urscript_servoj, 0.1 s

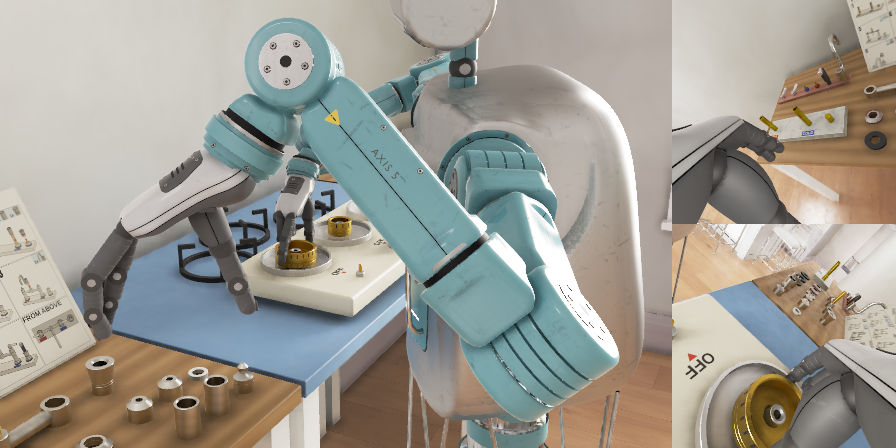R joints 88 99 -99 125 109 -45 -51, 340 -346 77, 0 1 -100, 46 89 0, 60, tips 15 -5 124, 15 98 125, 6 44 68. L joints 13 81 43 115 79 -105 29, 389 488 341, 0 0 -100, -97 -25 0, 96, tips 15 12 123, 21 -106 124, 4 -106 125. Torso joints 262. Base. Camera 250 1107 628, 1 -95 -33, -100 0 -2
servoj([1.5407, 1.7336, -1.7283, 2.1844, 1.9094, -0.7837, -0.8925]) # right
rq_move(95) # right
set_thumb([0.015, -0.005, 0.124]) # right
set_index([0.015, 0.098, 0.125]) # right
set_middle([0.006, 0.044, 0.068]) # right
servoj([0.2282, 1.4154, 0.7425, 2.0133, 1.3789, -1.8259, 0.5121]) # left
rq_move(0) # left
set_thumb([0.015, 0.012, 0.123]) # left
set_index([0.021, -0.106, 0.124]) # left
set_middle([0.004, -0.106, 0.125]) # left
set_torso([0.262])
set_base([0.000, 0.000, 0.0000])

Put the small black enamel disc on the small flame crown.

rq_move(94) # right
set_index([0.015, 0.098, 0.126]) # right
set_middle([0.006, 0.044, 0.073]) # right
set_base([0.000, 0.000, -0.0001])
